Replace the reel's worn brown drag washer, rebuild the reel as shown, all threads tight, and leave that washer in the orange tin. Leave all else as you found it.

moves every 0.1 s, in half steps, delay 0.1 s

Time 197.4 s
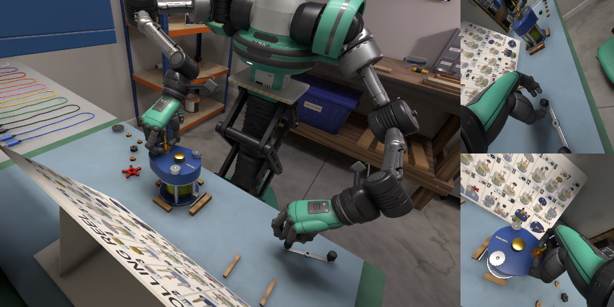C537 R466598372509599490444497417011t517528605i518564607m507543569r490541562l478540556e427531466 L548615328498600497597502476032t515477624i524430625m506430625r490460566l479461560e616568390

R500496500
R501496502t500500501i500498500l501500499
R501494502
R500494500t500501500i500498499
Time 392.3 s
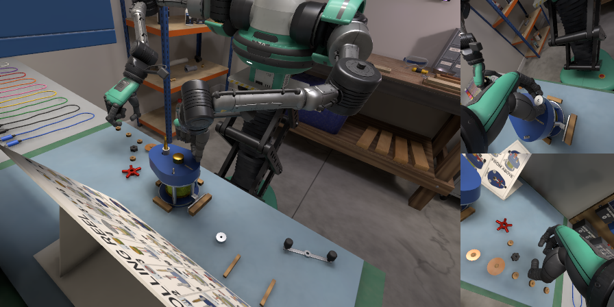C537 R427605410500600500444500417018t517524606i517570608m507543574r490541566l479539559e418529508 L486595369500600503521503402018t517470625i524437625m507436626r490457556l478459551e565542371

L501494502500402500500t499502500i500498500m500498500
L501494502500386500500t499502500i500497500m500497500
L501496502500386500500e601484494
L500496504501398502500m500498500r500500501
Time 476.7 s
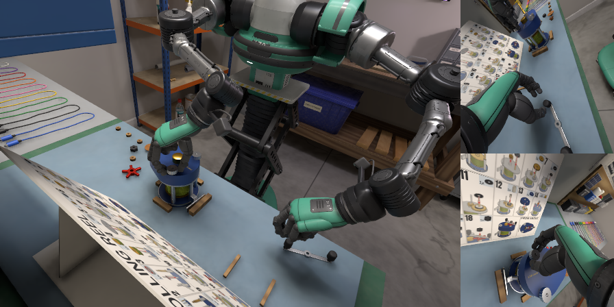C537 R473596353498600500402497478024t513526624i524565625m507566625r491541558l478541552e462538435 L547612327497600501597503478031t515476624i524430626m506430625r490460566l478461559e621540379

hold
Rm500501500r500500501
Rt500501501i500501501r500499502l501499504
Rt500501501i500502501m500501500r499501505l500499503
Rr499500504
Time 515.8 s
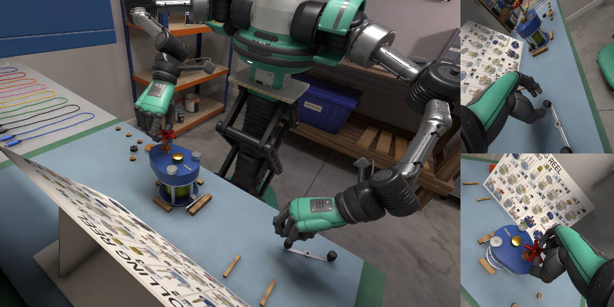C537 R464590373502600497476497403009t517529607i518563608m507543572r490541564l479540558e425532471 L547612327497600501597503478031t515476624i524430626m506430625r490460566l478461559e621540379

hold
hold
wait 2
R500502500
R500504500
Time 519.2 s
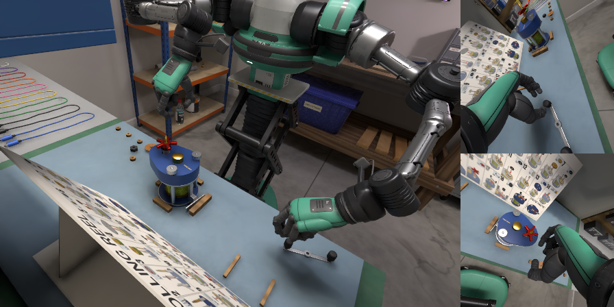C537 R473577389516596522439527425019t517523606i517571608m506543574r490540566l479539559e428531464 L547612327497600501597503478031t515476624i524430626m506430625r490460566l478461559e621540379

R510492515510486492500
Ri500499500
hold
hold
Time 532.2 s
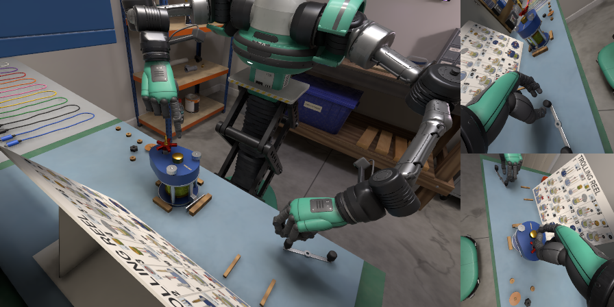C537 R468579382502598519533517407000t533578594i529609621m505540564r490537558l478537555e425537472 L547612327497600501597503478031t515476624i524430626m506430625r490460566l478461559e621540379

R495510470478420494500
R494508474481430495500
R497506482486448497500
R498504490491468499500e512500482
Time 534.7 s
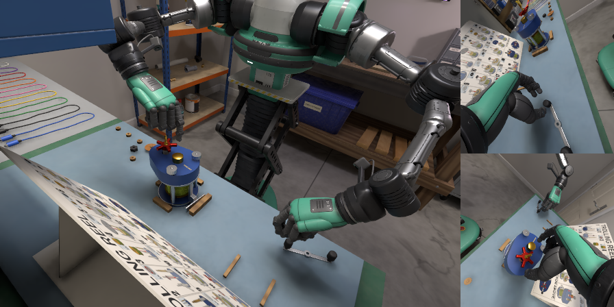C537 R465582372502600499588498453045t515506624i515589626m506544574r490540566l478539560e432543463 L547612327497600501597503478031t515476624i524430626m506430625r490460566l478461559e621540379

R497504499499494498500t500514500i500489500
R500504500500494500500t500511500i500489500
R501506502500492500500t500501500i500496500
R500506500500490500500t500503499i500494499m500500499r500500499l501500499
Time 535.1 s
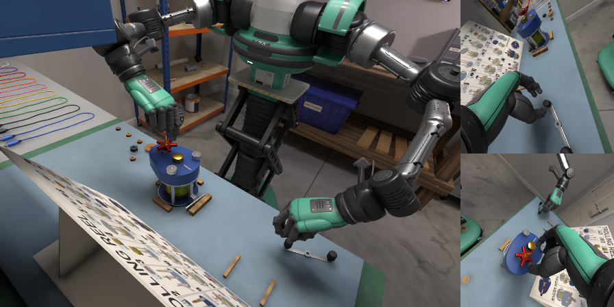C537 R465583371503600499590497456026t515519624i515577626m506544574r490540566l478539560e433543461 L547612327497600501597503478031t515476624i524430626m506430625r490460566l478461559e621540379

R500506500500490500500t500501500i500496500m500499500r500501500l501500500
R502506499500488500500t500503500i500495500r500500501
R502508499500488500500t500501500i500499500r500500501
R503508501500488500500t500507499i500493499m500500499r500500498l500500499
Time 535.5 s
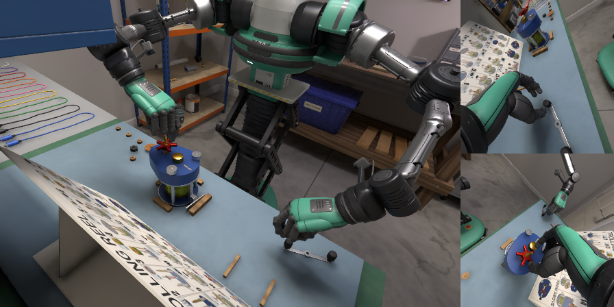C537 R465584371503600499593497464020t515521624i515571626m506543574r490540566l479539560e434544459 L547612327497600501597503478031t515476624i524430626m506430625r490460566l478461559e621540379

R501508502500488500500t500499500i500499500m500501500r500500499l500500499
R500508500500488500500t500504499i500495499m500501500
R500506500500490500500t500499500i500502500r500500501l500500501
R500506500500490500500
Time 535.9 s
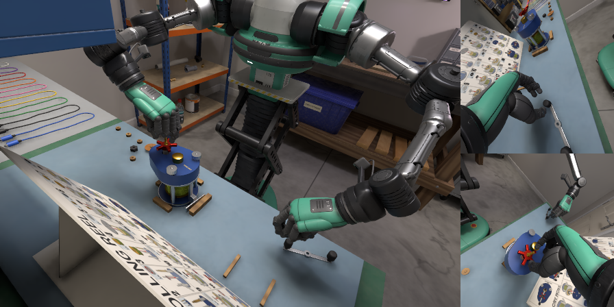C537 R465586371503600499596497473016t515525624i516567625m506544574r490540565l479539559e436544457 L547612327497600501597503478031t515476624i524430626m506430625r490460566l478461559e621540379

R500506500500490500500
R502504499500492500500t500499501
R500504500500494500500
R501504502500494500500
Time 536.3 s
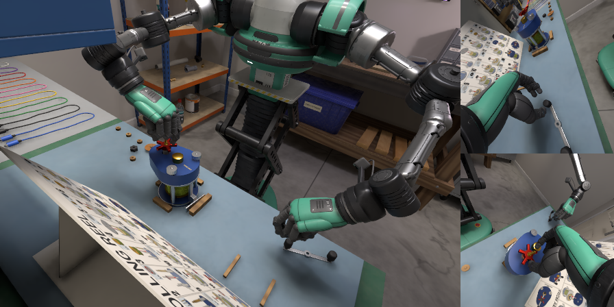C537 R465588371503600500598497479018t515523624i516569625m506544574r490540566l479539560e438544455 L547612327497600501597503478031t515476624i524430626m506430625r490460566l478461559e621540379

R501504502500494500500
hold
R500500500500498500500
R500500500500498500500
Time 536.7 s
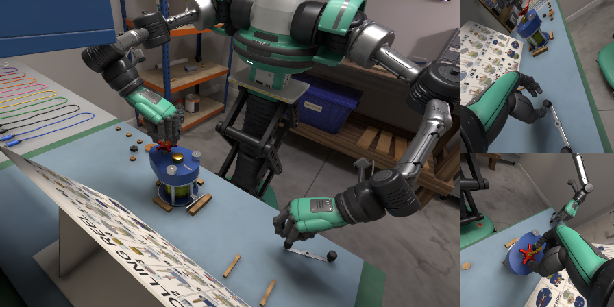C537 R465588371503600500598497482018t515523625i516570625m506544574r490540566l479539560e439544454 L547612327497600501597503478031t515476624i524430626m506430625r490460566l478461559e621540379

hold
hold
R500502500501494502500
R502504499499490503500
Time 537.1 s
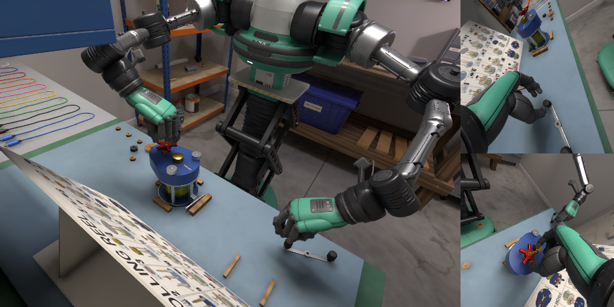C537 R466588371503600500598497483018t515523625i516570625m506544574r490540566l479539560e439544454 L547612327497600501597503478031t515476624i524430626m506430625r490460566l478461559e621540379

R504506500498490501500
R503510501500490500500
R500516500
R500518500t500504500i500499501
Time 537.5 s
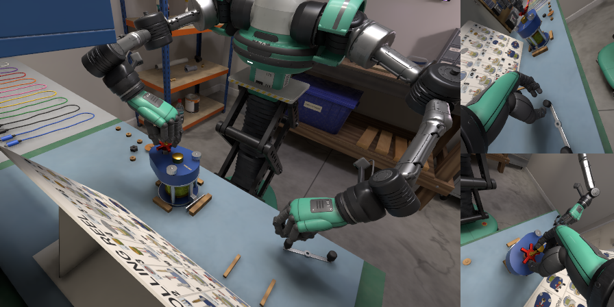C537 R466590371503600500600497491018t515523625i516570625m506544574r490540566l479539560e441544452 L547612327497600501597503478031t515476624i524430626m506430625r490460566l478461559e621540379

R501512502t500506500i500497501
R501504502t500506500i500495500
Rt500502499i500496499
Rt500507498i500492498m500500499r500500499l500500499
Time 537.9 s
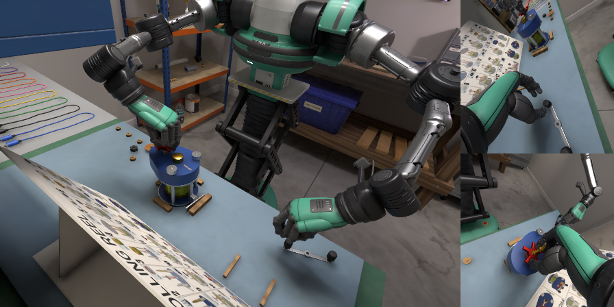C537 R466593371502600500600498491012t515528625i516567626m506544574r490540566l479539560e441545452 L547612327497600501597503478031t515476624i524430626m506430625r490460566l478461559e621540379

Rt501512497i501489497m500500497r500500497l501500497
Rt501508498i501494498m500500497
Rt500506499i500496499m500500497r500500497l501500497
R501498502500506500500m500500497r500500497
R498500501500544500500m500500497r500500497l500500498e463506543
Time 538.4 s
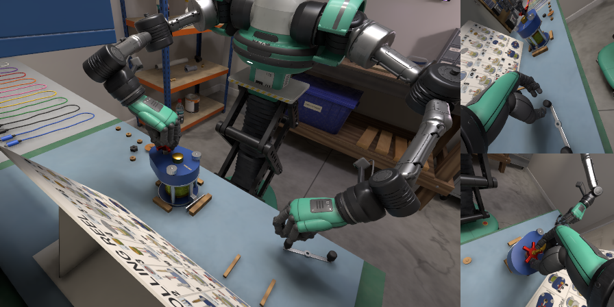C537 R466593371502600500600498491009t515530624i516563625m506544571r490540563l479539557e441545452 L547612327497600501597503478031t515476624i524430626m506430625r490460566l478461559e621540379

R494500500499586503500i501496499m500500497r500500497l500500498
R493500503498604501500t501507498i501495499m500500497l500500498
R493500505497604499500t501509498i501492498m500500497r500501498l500501498
R496498501499582498500t502510497i501491497m500500497r500501498l500501498
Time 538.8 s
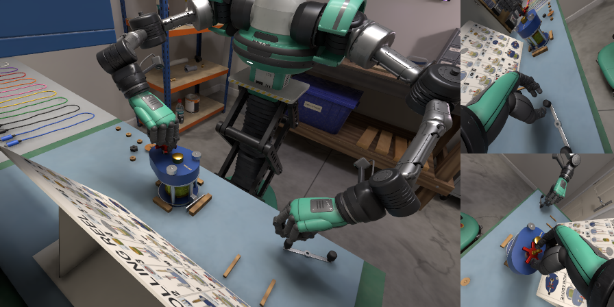C537 R465593371501600499587499451008t514530624i516563625m507544567r490540560l479539554e432547465 L547612327497600501597503478031t515476624i524430626m506430625r490460566l478461559e621540379

R498500501500556500500t502511497i501489497
R498498501498544501500t503509497i501490497m500501498r499501498l500501498
R498498501498542501500t502505499i500496499e491490514
R496498501500542500500m500501500r500502499l500501500
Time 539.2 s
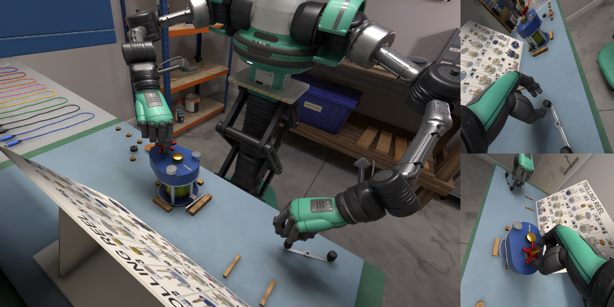C537 R465593372501600498550498413008t514531624i516563625m507544564r490541558l479540552e427546473 L547612327497600501597503478031t515476624i524430626m506430625r490460566l478461559e621540379

R496498501500542500500m500500501r500501500
R496500501500542500500t503506499
R496500501500542500500t504508498i500494498
R497498503501542502500t504509498i500492498
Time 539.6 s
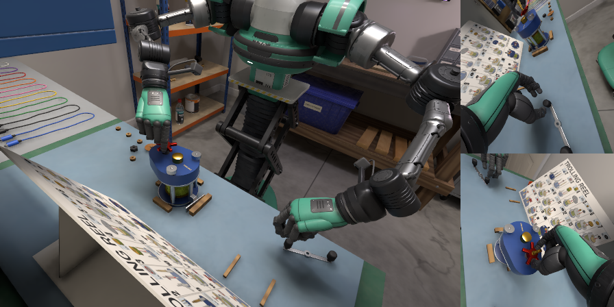C537 R465593372501600497518497402009t513530624i516563625m507545564r490542557l478542552e426546475 L547612327497600501597503478031t515476624i524430626m506430625r490460566l478461559e621540379

R499498503501542502500t504511497i501491498m500500499l500500499
R499500503500542500500t503512497i501490497r500501499
R499498503500542500500t504513496i502489496
R499498503500542500500
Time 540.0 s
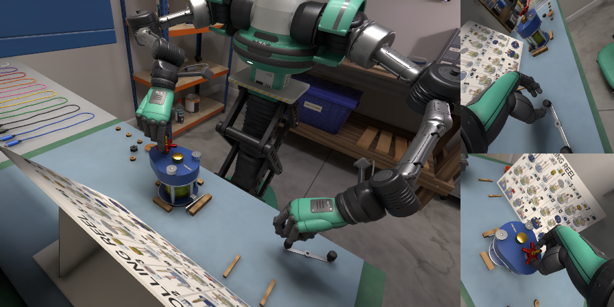C537 R465593373500600497487497401008t514530624i516563625m507545563r490543557l478542551e427547474 L547612327497600501597503478031t515476624i524430626m506430625r490460566l478461559e621540379

R499498503500542500500t504513496i501489497e511502479
R501498502500542500500
R501498502501542502500
R501498502501542502500
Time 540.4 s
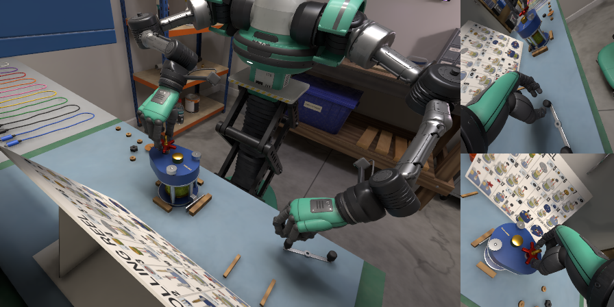C537 R465593373499600498458497409008t514530624i516562625m507545563r490543556l478542551e430549469 L547612327497600501597503478031t515476624i524430626m506430625r490460566l478461559e621540379

R501498502500542500500
R501498504500542500500
R501498504501542502500t507514496
R501498504503542501500e525502466
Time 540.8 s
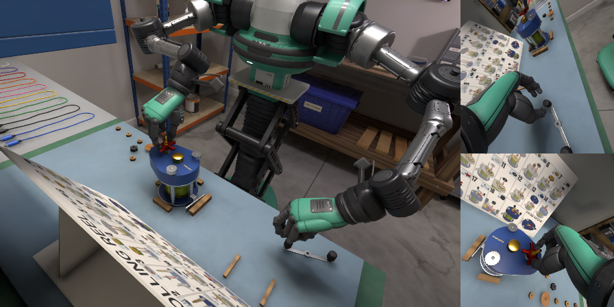C537 R465593373499600498435497424008t512530624i516562625m507545563r490543556l478542551e434551464 L547612327497600501597503478031t515476624i524430626m506430625r490460566l478461559e621540379

R502498506502542499500
R502498506500542500500t512513497
R502500506501540502500t508513497i500488496
R502500506503528501500
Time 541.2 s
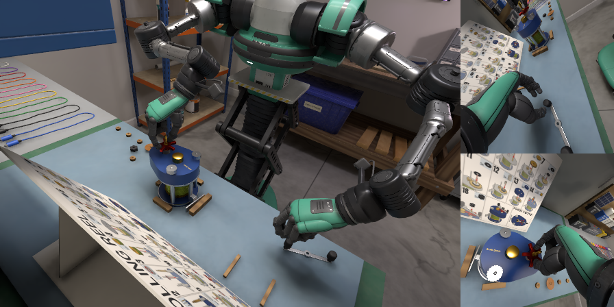C537 R465593373498600498416497446007t507531623i517563625m507545563r490543556l478542551e439552457 L547612327497600501597503478031t515476624i524430626m506430625r490460566l478461559e621540379

Rt510511498
R501500508502504499500i499490497
Rt512509499i499491497
hold
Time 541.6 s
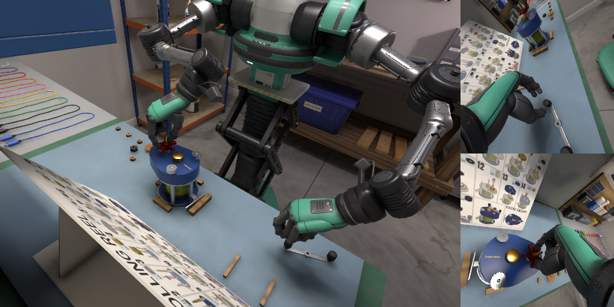C537 R465593373497600499409497460006t504532622i518562625m507545563r490543556l478542551e442553455 L547612327497600501597503478031t515476624i524430626m506430625r490460566l478461559e621540379

R501498502500500500500t512508499
Ri499492498
hold
Rt512509499
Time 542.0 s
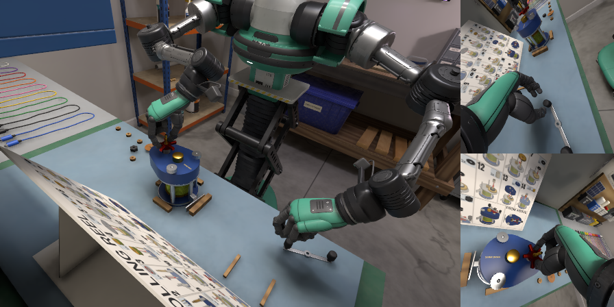C537 R465593373497600498409497459007t503532623i517562625m507545563r490543556l478542551e442553455 L547612327497600501597503478031t515476624i524430626m506430625r490460566l478461559e621540379

R501498502500500500500
hold
Rt512510499i500491497
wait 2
R501500504502498499500t512506500i500496499m500499502r500499502l501500501
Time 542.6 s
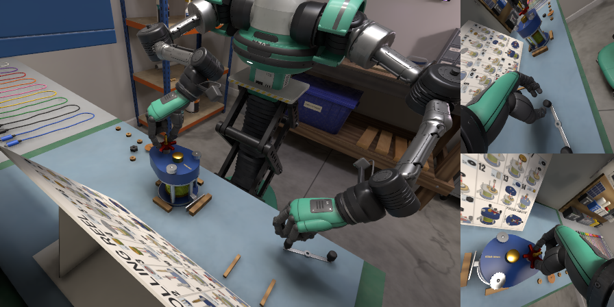C537 R465593373497600498409497458007t503531623i517562625m507545563r490543556l478542551e441553455 L547612327497600501597503478031t515476624i524430626m506430625r490460566l478461559e621540379

R502500506504494499500t512498501i499503500m500499506r500499503l501499503
Rt511493501i498508500m500498508r500498508l501497506
Rt511491501i498507500m500499508r500498507l501498507
R501500504500500500500t513491502i498507500m500500506l500499505
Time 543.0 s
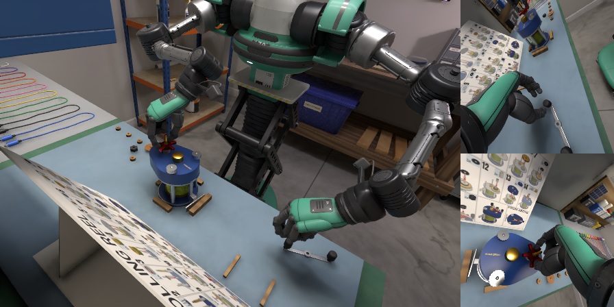C537 R465593373498600499410498456009t505530623i517566625m507543570r490541562l479539556e441553456 L547612327497600501597503478031t515476624i524430626m506430625r490460566l478461559e621540379

Rt514491502i497505500r500500502
Rt515491502r500500502l500500501
Rt516490502r500500501
R505496502t517489502i497502500
R507476502t518489502i496502500
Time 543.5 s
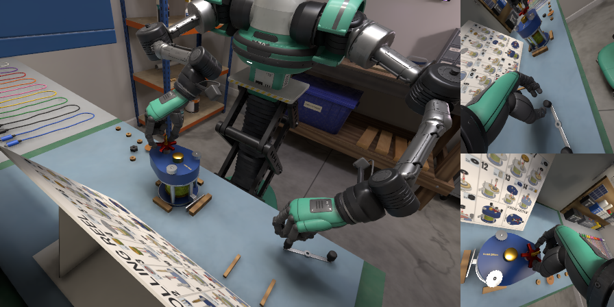C537 R464593374498600499411497455014t508528623i517571625m507543574r490540566l479539559e440553456 L547612327497600501597503478031t515476624i524430626m506430625r490460566l478461559e621540379

R509454501t517490501
R512444497500500500500t504502500i501496500
R509452494t498512498i502490498m500500497r500500498l500501498
R501474497t494519496i503486497r500500497l501500497
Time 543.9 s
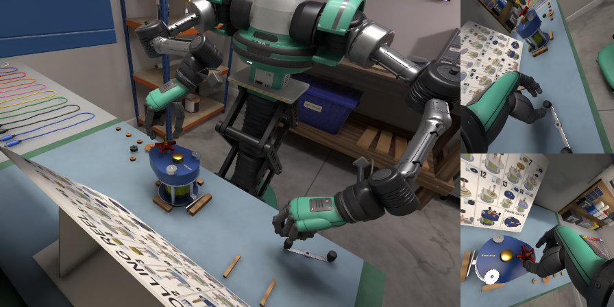C537 R465585374498600499411497455023t523520625i514572625m507543574r490540566l479539559e440550455 L547612327497600501597503478031t515476624i524430626m506430625r490460566l478461559e621540379

R498492501t495498500i500501500m499500501r500500501l500500501
Rr500500502l500500502
Rt498491502i499507502l500500502
R502500499500498500500
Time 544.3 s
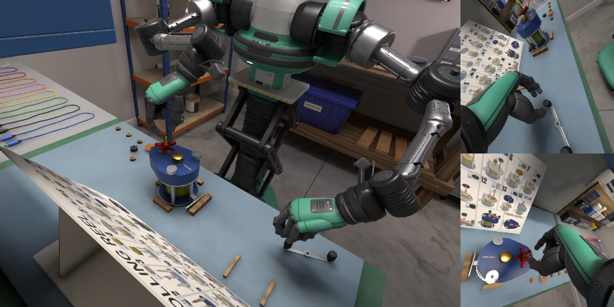C537 R465582374498600499411497455013t516527624i516568625m506543574r490540566l479539559e440549454 L547612327497600501597503478031t515476624i524430626m506430625r490460566l478461559e621540379

R500506500500484500500
R497516499500468500500
R494524500500450500500e465500542
R494530500499442498500e462498550
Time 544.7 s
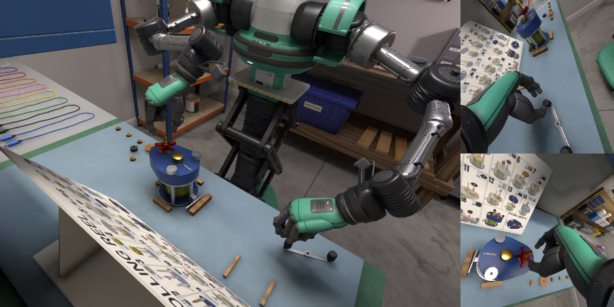C537 R465583374497600499414497448018t515524624i515570626m506543574r490540566l479539560e438549457 L547612327497600501597503478031t515476624i524430626m506430625r490460566l478461559e621540379

R496528501497448499500
R498524501497460499500
R500526500500476500500
R500526500500490500500t500504500i500497500
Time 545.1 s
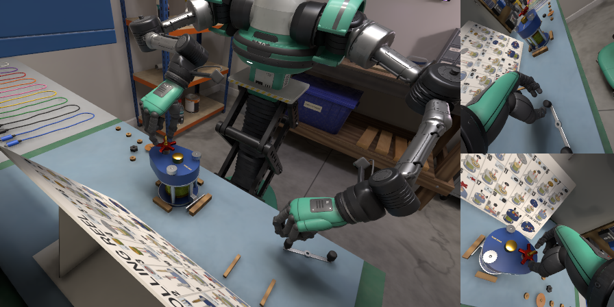C537 R464589374498600498442497419018t515524624i515570626m506543574r490540566l479539560e432550466 L547612327497600501597503478031t515476624i524430626m506430625r490460566l478461559e621540379

R500518500t500506500i500495500
R500506500t500506500i500494500
Rt500502499i500497499
Rt500506498i500495498m500500498r500500498l500500499
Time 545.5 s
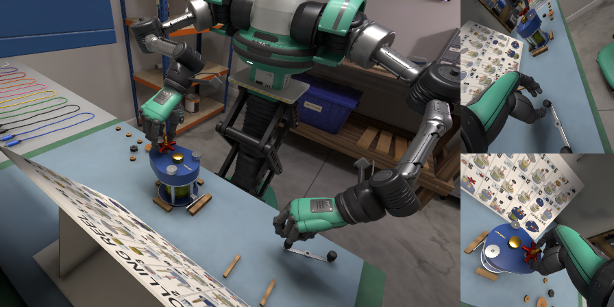C537 R464593374498600498446497416013t515527625i516567626m506543574r490540566l479539560e432551467 L547612327497600501597503478031t515476624i524430626m506430625r490460566l478461559e621540379

Rt501509497i501492497m500500497r500500497l501500497
Rt500505499i500497499m500500497r500500497
Rt500505499i500497500m500500497r500500497l501500497
Rm500500497r500500497
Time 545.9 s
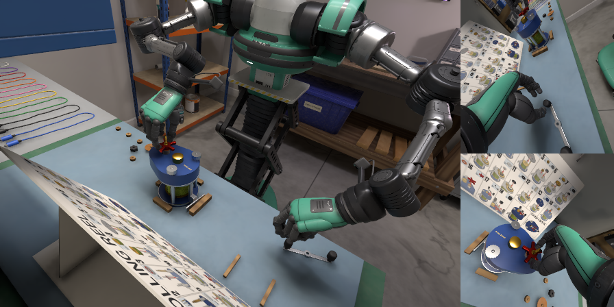C537 R464593374498600498445497416009t516529624i516563624m506543572r490540563l479539557e432551467 L547612327497600501597503478031t515476624i524430626m506430625r490460566l478461559e621540379

R500498500500512500500m500500497r500500497l500500498
R500498500500524500500t499507499i500496499m500500497l500501498
R501500502500528500500t500507499i501495499m500500497r500501498
R501500502500530500500l500501499
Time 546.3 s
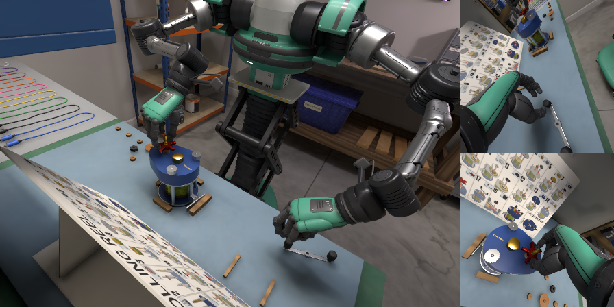C537 R465593373498600498436497423009t514529624i516563625m506544568r490540560l479540554e433552466 L547612327497600501597503478031t515476624i524430626m506430625r490460566l478461559e621540379

R501500504500530500500t502507498i500494498m500501498r499501498l500501499
R501500504500530500500t503509498i500492498m500501498l500501498
R501500504500530500500t504510498i500490497m500501498r500501498e518500476
R501500504501532502500t506511497i501489496m500501498
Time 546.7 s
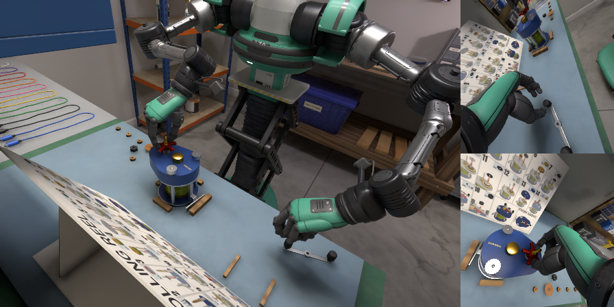C537 R465593374498600498421497438009t512530624i516564625m506544565r490541558l478541552e437553461 L547612327497600501597503478031t515476624i524430626m506430625r490460566l478461559e621540379

R501500504501532502500t506513497i501488496r500501499l500501499
R501500504502528499500i501488496
R501498504502518499500r499501499
Rt506513496
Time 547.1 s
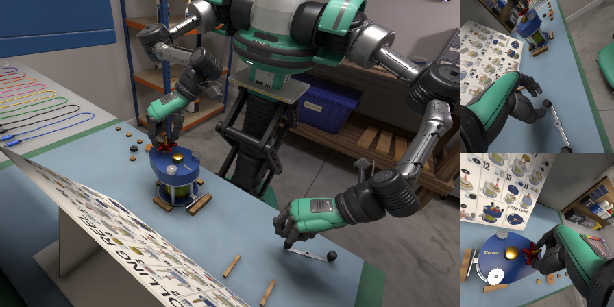C537 R465593374498600499410497456008t513531624i516563625m506545563r490542557l478542551e441554457 L547612327497600501597503478031t515476624i524430626m506430625r490460566l478461559e621540379

hold
hold
R499498503500496500500t503506499i500494499
R498498501500490500500t499500500i500499500
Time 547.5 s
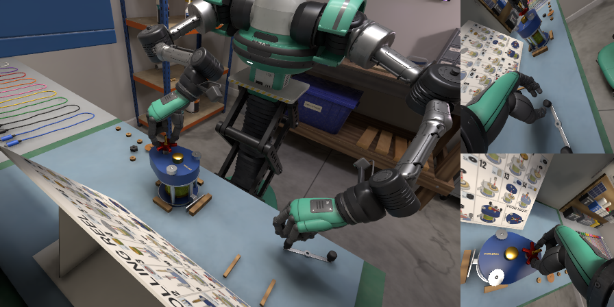C537 R465593374498600499410497457008t513531624i516564625m506545563r489543556l478542551e442554456 L547612327497600501597503478031t515476624i524430626m506430625r490460566l478461559e621540379

Rt499499500i500501500
R499500503500496500500t499499500i500502500
Rt500498500i500502500
Rt500498500i500503500
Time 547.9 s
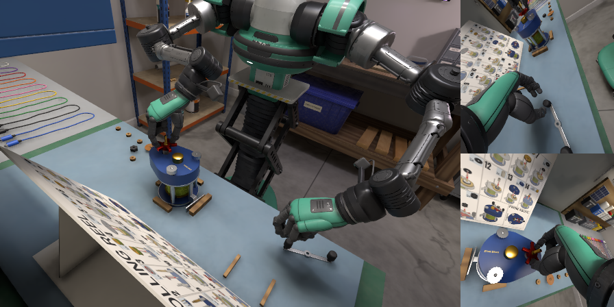C537 R465593374498600499412497453012t513529624i516566625m506545563r489543556l478542551e441554457 L547612327497600501597503478031t515476624i524430626m506430625r490460566l478461559e621540379

Rt500497500i500503500
hold
Rt502503500i499498500m500498511r501497510l501497508
Ri499496500
Ri499496500
